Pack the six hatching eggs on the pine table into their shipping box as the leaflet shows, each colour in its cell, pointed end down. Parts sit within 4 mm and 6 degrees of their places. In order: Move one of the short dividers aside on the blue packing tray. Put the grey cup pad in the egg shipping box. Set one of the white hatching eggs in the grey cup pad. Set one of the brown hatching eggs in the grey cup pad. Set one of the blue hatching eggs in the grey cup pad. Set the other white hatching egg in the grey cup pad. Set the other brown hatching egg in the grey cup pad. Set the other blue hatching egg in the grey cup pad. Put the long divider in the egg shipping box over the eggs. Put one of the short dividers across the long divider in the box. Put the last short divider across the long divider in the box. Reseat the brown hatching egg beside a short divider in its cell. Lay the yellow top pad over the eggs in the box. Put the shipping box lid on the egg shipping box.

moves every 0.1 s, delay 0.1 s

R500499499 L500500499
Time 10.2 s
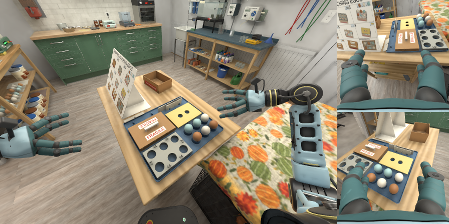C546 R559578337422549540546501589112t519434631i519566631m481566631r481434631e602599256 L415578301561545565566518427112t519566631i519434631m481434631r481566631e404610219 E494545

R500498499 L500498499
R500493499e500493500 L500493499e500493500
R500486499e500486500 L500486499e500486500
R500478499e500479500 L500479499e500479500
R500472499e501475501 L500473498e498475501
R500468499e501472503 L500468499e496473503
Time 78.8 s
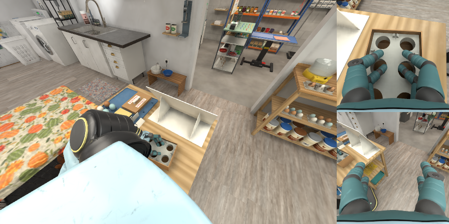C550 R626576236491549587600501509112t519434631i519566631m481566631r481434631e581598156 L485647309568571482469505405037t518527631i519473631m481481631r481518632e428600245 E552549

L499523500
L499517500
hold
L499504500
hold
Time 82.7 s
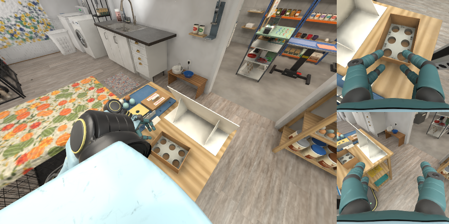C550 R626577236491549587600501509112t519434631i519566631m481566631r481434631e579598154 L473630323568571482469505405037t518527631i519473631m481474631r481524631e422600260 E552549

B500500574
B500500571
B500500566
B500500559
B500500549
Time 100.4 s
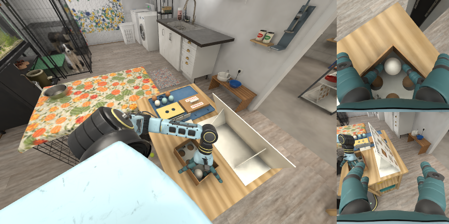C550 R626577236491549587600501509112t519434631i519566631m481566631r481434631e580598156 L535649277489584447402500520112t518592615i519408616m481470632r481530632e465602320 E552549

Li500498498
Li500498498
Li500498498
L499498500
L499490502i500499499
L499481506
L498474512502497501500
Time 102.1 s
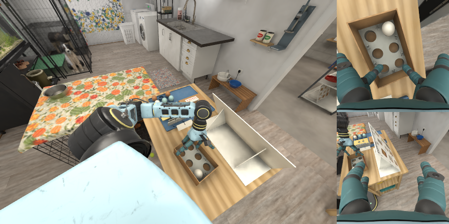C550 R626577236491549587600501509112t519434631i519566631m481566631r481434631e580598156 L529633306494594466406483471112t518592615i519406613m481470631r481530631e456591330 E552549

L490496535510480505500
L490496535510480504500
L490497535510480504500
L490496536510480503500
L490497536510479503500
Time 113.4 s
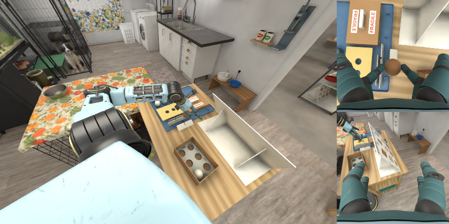C550 R626577236491549587600501509112t519434631i519566631m481566631r481434631e580598156 L531624354547585523545499411112t518592615i519406613m481474632r481526632e430575329 E552549

L522500434498521496500
L522500434499520495500
L521500434499520494500
L521502433500520494500
L520502433500520493500
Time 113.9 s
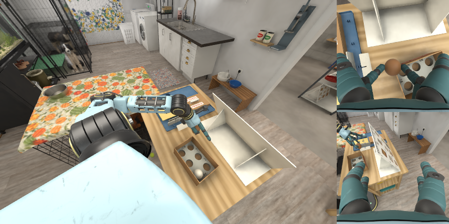C550 R626577236491549587600501509112t519434631i519566631m481566631r481434631e581598156 L541624325557582506516497401112t518592615i519406613m481474632r481526632e434584326 E552549

L519503434500519493500
L517503436501518492500
L515504440501517492500
L512504448501515493500
L509504457501512494500
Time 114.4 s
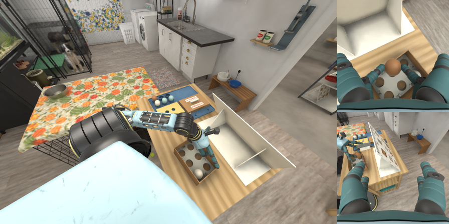C550 R626577236491549587600501509112t519434631i519566631m481566631r481434631e580598156 L549626300564576493491498400112t518592615i519406613m481474632r481526632e439593322 E552549

L506503469500508495500
L504502479500506496500
L501501489
hold
hold
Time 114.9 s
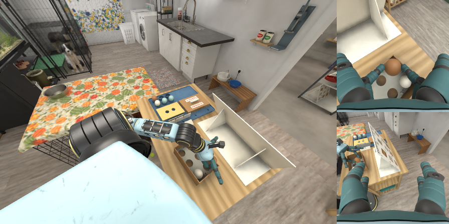C550 R626577236491549587600501509112t519434631i519566631m481566631r481434631e580598156 L551627288568572486480500402112t518592615i519406613m481474632r481526632e441599317 E552549

hold
hold
hold
L499500500
hold
L499500501
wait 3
L498508499
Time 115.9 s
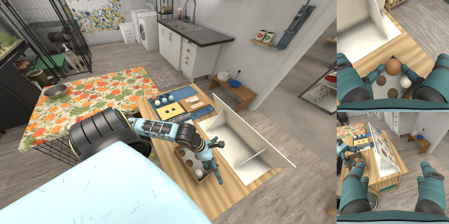C550 R626577236491549587600501509112t519434631i519566631m481566631r481434631e580598156 L551627289568572486480500402112t518592615i519406613m481474632r481526632e441599317 E552549

L498518498500501501500
L498526498e498502496
L499530499e498503495
L499531500e497503494
L499530500e498504493
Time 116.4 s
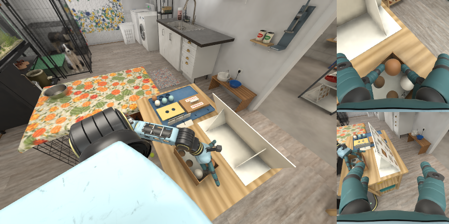C550 R626577236491549587600501509112t519434631i519566631m481566631r481434631e580598156 L551638288567573486479500402112t518592615i519406613m481474632r481526632e440600315 E552549

L498525500e498504494
L498520499e499504495
L499515500e500503497
L499511500e500502498
L499507500e500501499
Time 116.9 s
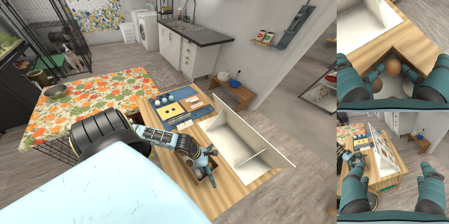C550 R626577236491549587600501509112t519434631i519566631m481566631r481434631e580598156 L551647288567573486479500402112t518592615i519406613m481474632r481526632e440601314 E552549

hold
hold
hold
Lm500495500r500505500
Lm500493500r500507500
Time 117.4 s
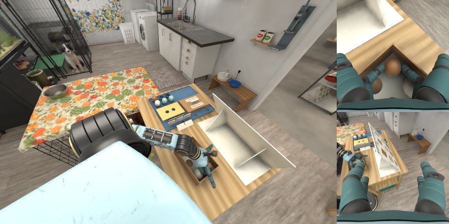C550 R626577236491549587600501509112t519434631i519566631m481566631r481434631e580598156 L551648289567573486479500402112t518592615i519406613m481474631r481526632e440602313 E552549

hold
Lm500497500r500503500
Lm500501500r500499500
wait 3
Lr500499499
hold
hold
L496491500
L494484501
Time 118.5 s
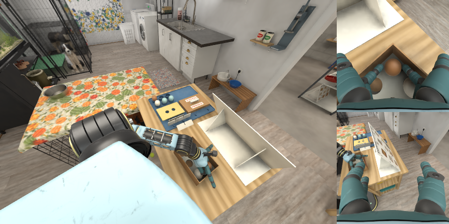C550 R626577236491549587600501509112t519434631i519566631m481566631r481434631e580598156 L551648288567573486479500402112t518592615i519406613m481470632r481529631e440602313 E552549

L493482501
L494485501
L496490501
hold
hold
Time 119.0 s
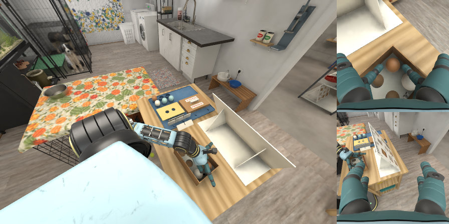C550 R626577236491549587600501509112t519434631i519566631m481566631r481434631e580598156 L549642289567573486479500402112t518592615i519406613m481470632r481529631e438599315 E552549

hold
L499499499
R499494500e500495500 L499494499e501495501
R499486500e500487500 L499486499e501486501
R499477500e501478500 L499478500e501478501
R498473499e500474500 L499474500e500475500
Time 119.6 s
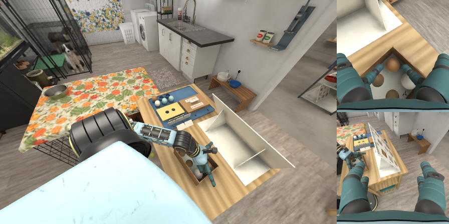C550 R626576236491549587600501509112t519434631i519566631m481566631r481434631e581598156 L549641289567573486479500402112t518592615i519406613m481470632r481529631e438599316 E552549

R498475499e499475500 L499476500e500475500
R498482499e499481500 L499482499e500481500
R499491500
hold
L499499500
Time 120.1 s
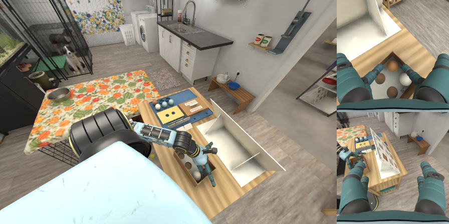C550 R626577236491549587600501509112t519434631i519566631m481566631r481434631e580598156 L549642289567573486479500402112t518592615i519406613m481470632r481529631e438599316 E552549

hold
hold
L499499510500498501500t500490507i500513510m500497499r500504500
L499499521501495501500t500464516i500540518
L496498537501491502500t500464514i500538516m500497500
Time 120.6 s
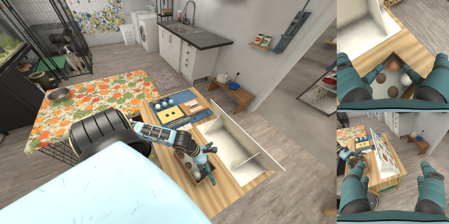C550 R626577236491549587600501509112t519434631i519566631m481566631r481434631e580598156 L549642291566574487481500402112t518586620i519412619m481469631r481531631e438599316 E552549

L491498550502487503500
L487497558502484503500t500485501i500516501
L484497562502483502500t500487500i500513500
L482497563502483502500t500487500i500513500
L481498563503483501500t500487500i500513500
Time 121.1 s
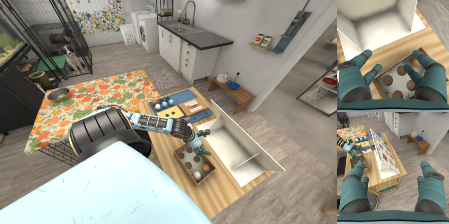C550 R626577236491549587600501509112t519434631i519566631m481566631r481434631e580598156 L544641317565576503504501400075t518544631i519453631m481466631r481533631e433590321 E552549

L480498563503483501500t500489500i500513500e488477509
L480498563503483500500t500495500i500506500e489478508
L479498563503483499500t500497500i500505500e491480507
L479498562503483499500t500498500i500503500m500504499r500497500e492484504
L478498562504483498500t500493499i500511499m500512498r500489498e493487502
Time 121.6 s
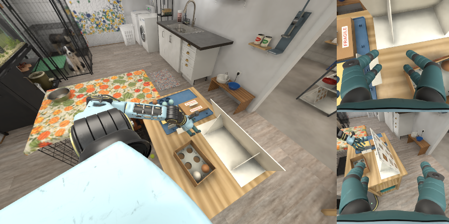C550 R626577236491549587600501509112t519434631i519566631m481566631r481434631e580598156 L536640342562576520526505404055t518535631i519464631m481466631r481533631e428582324 E552549

L477499561504483497500t500497500i500504500m500504500r500497500e495491501
R499499499 L477500561504483497500t500501500i500500501m500496500r500504500e496495500
L477501561504483496500i500497501m500493501
L476501561504483495500i500498500
L475502561504483495500
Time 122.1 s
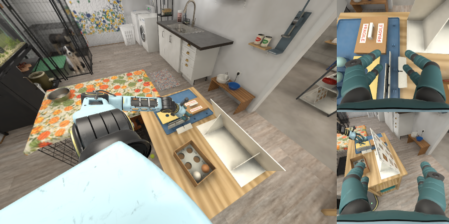C550 R626577236491549587600501509112t519434631i519566631m481566631r481434631e581598156 L527640370558571539550507413049t518533631i519467631m481468631r481532631e426577325 E552549

L475502561504484494500
L475503561504484494500e507513498
L474504560505484493500e509514498
L473505559505485493500e512516499
L474506555505486492500e515517499
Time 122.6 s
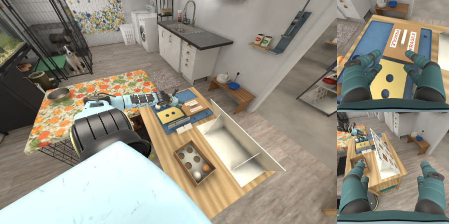C550 R626577236491549587600501509112t519434631i519566631m481566631r481434631e581598156 L515641400553562558571505430050t518533631i519467631m481467631r481533630e429582324 E552549

L475507551505487492500
L478508543504489493500
L481508534503491495500
L486507524503493496500
L491505515
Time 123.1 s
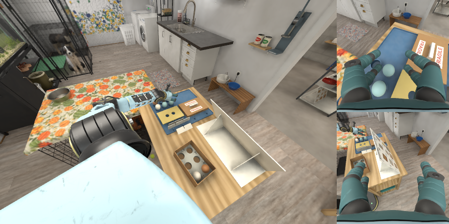C550 R626577236491549587600501509112t519434631i519566631m481566631r481434631e580598156 L505644419549554569581501442050t518533631i519467631m481467631r481533630e435587324 E552549

L495503507
L498500503501499499500
hold
hold
hold
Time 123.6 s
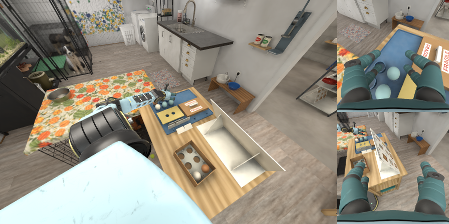C550 R626577236491549587600501509112t519434631i519566631m481566631r481434631e580598156 L504645422548552570582500443050t518533631i519467631m481467631r481533630e436588325 E552549

hold
hold
L500499498
L500499497
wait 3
L500507499
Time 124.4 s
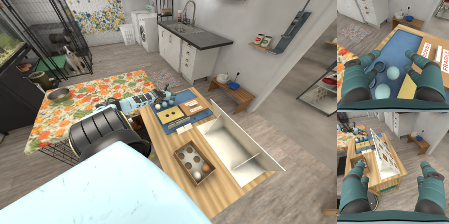C550 R626577236491549587600501509112t519434631i519566631m481566631r481434631e580598156 L504645421548553570583500443050t518533631i519467631m481467631r481533630e436588324 E552549

L500515499
L500523499
L500525499
L500524498500499501500
L499519499
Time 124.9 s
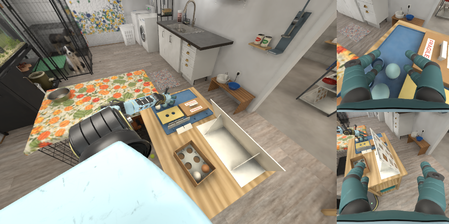C550 R626577236491549587600501509112t519434631i519566631m481566631r481434631e580598156 L505653421548552570583500444050t518533631i519467631m481467631r481533630e440591324 E552549

L500514498
L499510499500500500500
L499506499
hold
hold
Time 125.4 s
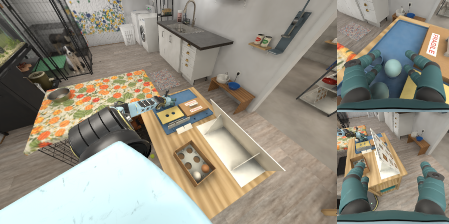C550 R626577235491549587600501509112t519434631i519566631m481566631r481434631e580598156 L504659421547553570583501444050t518533631i519467631m481467631r481533630e444593325 E552549

hold
Lm500507500r500495501
hold
Lm500507500r500494500
Lm500505500r500495500
hold
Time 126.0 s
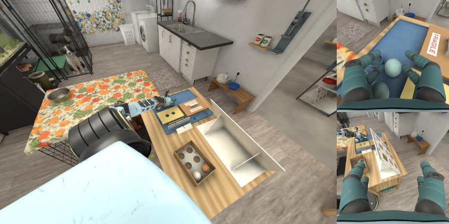C550 R626577236491549587600501509112t519434631i519566631m481566631r481434631e580598156 L504659421547553570583501444050t518533631i519467631m481473631r481528631e444593325 E552549

Lm500504499r500495500
Lm500506499r500494499
Lm500508498r500492499
L500499499m500509498
Lr500491498
hold
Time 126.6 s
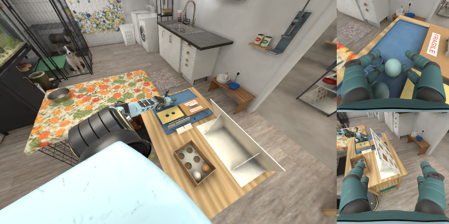C550 R626577236491549587600501509112t519434631i519566631m481566631r481434631e580598156 L505659421547553570583501444050t518533631i519467631m481475631r481527632e444593325 E552549

hold
L499496499
L499493499
L499484498
L500475495
L505466483500502500500
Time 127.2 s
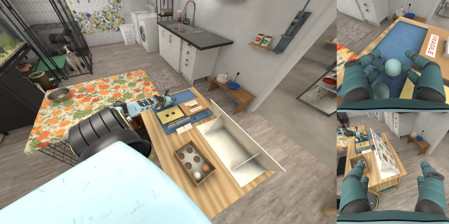C550 R626577235491549587600501509112t519434631i519566631m481566631r481434631e580598155 L505655421547553570583500444050t518533631i519467631m481474631r481527631e443592324 E552549

L509462469499503500500e469497485
L513465454499505500500e467499479
L516471444500505500500e470502475
L518478438500506500500e475507471
L519482436500506500500e480509470
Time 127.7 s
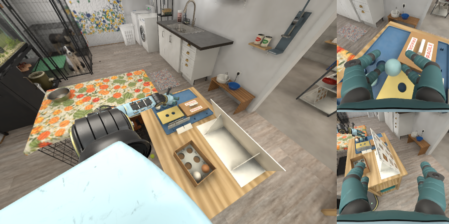C550 R626577236491549587600501509112t519434631i519566631m481566631r481434631e581598156 L511641402551554567579501439050t518533631i519467631m481474631r481527631e428593314 E552549

L519486435500507500500e484510470
L519489434500507500500e487510470
L520491433500506500500e491511470
L520493433499506500500e494512470
L520494433499507499500e496512469
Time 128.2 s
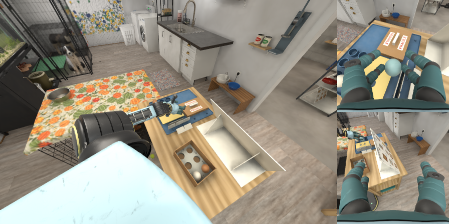C550 R626577236491549587600501509112t519434631i519566631m481566631r481434631e581598156 L519636373556554562573501432050t518533631i519467631m481474631r481527631e422598300 E552549

L520496433499507499500e498512469
L521497433500507499500e500512468
L521498433500507499500e502512467
L521499433500507499500e504511466
L520500433500507499500e505510465
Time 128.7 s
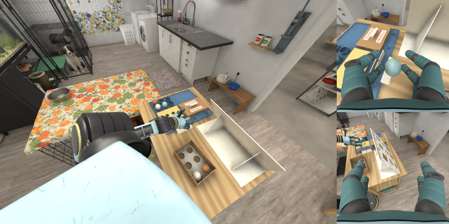C550 R626577236491549587600501509112t519434631i519566631m481566631r481434631e581598156 L527634347562554557567501426050t518533631i519467631m481474631r481527631e422602289 E552549

L520501433500507499500e506509464
L520502433500506499500e507507463
L519504436500506499500e508505463
L518505441500506499500
L515506449500506499500
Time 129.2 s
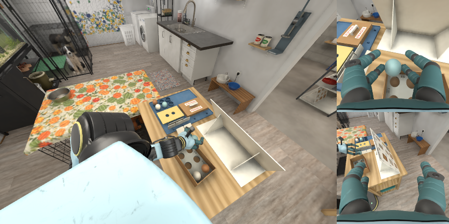C550 R626577236491549587600501509112t519434631i519566631m481566631r481434631e581598156 L536636319567553552560501420050t518533631i519467631m481474631r481527631e425606272 E552549

L512505458499505499500
L508505470
L505504480500502499500
L502502489500502499500
hold
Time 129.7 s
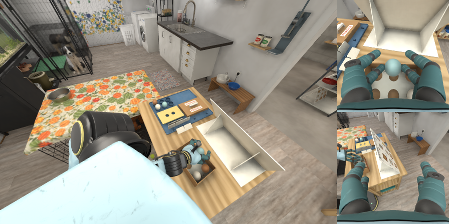C550 R626577236491549587600501509112t519434631i519566631m481566631r481434631e581598156 L541638303570553548556501417050t518533631i519467631m481474631r481527631e428606260 E552549

hold
hold
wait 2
L498500501
hold
L498500501
